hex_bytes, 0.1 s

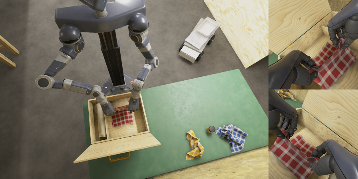R -164 1099 288, 16 98 12, 42 4 -91, 0, tips 16 43 123, 20 58 126, 4 56 125, -13 50 121, -28 52 109. L -39 1099 311, -18 98 6, 9 -4 100, 0, tips 17 -44 122, 22 -58 126, 5 -57 125, -12 -52 122, -28 -53 109. Base. Camera 2060, 0 92 39, 100 0 0

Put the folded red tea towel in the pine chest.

7DB85F82D85981B813FFF8008008008008008008008008008008008008008008007DE79A8247968177F6FFF800800800800800800800800800800800800800800800800800800
